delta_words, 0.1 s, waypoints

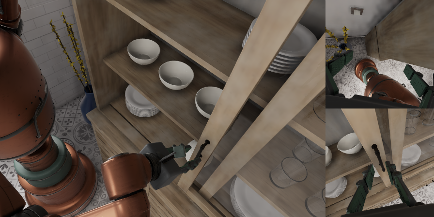R 139 593 273, 66 60 45, 56 1 -83, 36. L -406 402 1027, 43 89 -14, 37 -32 -88, 138. Camera 1046, 8 80 60, 100 -10 0

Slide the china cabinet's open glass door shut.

R right 21 down 15 away 8 cw 2 tipright 1 L right 0 tipaway 0
